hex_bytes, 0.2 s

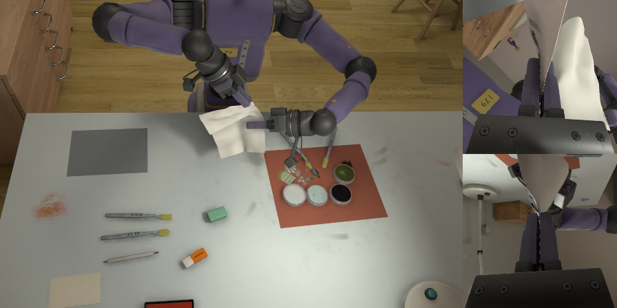R 97 709 619, 65 75 -13, 13 7 99, 1. L 128 812 628, -91 37 17, -40 -73 -56, 2. Camera 958, 8 83 55, 100 -9 0

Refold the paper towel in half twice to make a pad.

800800800800800800FFF8A17E77DF7D38B163DFF5
